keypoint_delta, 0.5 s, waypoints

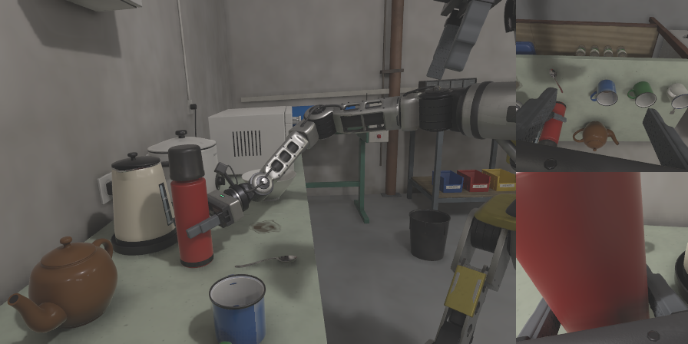R -180 292 696, -81 22 -55, -56 0 83, 72. L 250 -11 468, -33 94 1, -27 -9 -96, 96. Camera 384, -2 25 97, 100 6 0

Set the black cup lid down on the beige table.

R500499500521500469479500531 L499499499502502501502501501
